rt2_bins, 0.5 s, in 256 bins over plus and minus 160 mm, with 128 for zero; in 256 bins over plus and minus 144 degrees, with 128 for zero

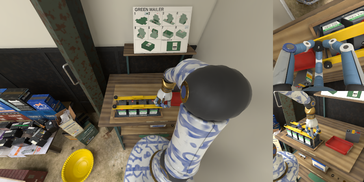R 396 -37 988, -1 0 -100, 79 61 0, 21, tips 0 -18 146, 16 9 145, -15 10 145. Base. Camera 19 148 1549, 67 -3 -74, -4 -100 0

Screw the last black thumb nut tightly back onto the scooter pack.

0 128 128 128 128 128 73 244 128 128 128 128 128 128 128 128 128 128 128 128
